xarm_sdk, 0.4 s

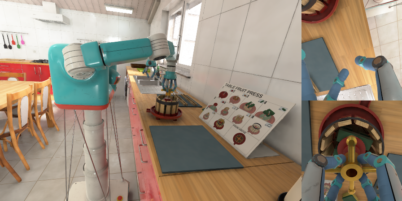R 480 45 190, 1 1 -100, 53 85 2, 31, tips 0 -22 123, 22 0 123, 0 22 123, -22 0 124. L 373 243 242, 0 0 -100, -85 -52 0, 20, tips 0 17 123, 96 0 109, 0 -16 123, -96 0 109. Base. Camera 243 -845 416, 13 94 -32, 99 -11 8
right.set_servo_cartesian([480.0, 45.0, 189.6, 179.1, 0.4, 147.7])
right.set_gripper_position(206)
right.move_thumb(0.0, -22.3, 122.6)
right.move_index(21.8, 0.0, 123.3)
right.move_middle(0.0, 21.6, 123.3)
right.move_ring(-22.1, 0.0, 123.6)
left.set_servo_cartesian([373.3, 243.2, 242.4, 179.9, 0.3, -58.5])
left.set_gripper_position(133)
left.move_thumb(0.0, 16.6, 123.0)
left.move_index(95.7, 0.0, 108.6)
left.move_middle(0.0, -16.5, 122.6)
left.move_ring(-95.7, 0.0, 108.6)
base.move(0.0, 0.0, 0.0)

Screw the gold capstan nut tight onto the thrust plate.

right.set_servo_cartesian([464.7, 21.4, 188.4, 179.2, 0.3, 147.7])
right.set_gripper_position(472)
right.move_thumb(0.0, -44.5, 123.1)
right.move_index(45.1, 0.0, 122.8)
right.move_middle(0.0, 47.3, 122.0)
right.move_ring(-44.8, 0.0, 123.1)
left.set_servo_cartesian([373.2, 242.8, 242.6, 179.9, 0.3, -58.5])
left.set_gripper_position(134)
left.move_thumb(0.0, 16.8, 123.1)
left.move_index(95.8, 0.0, 108.5)
left.move_middle(0.0, -17.3, 122.9)
left.move_ring(-95.8, 0.0, 108.5)
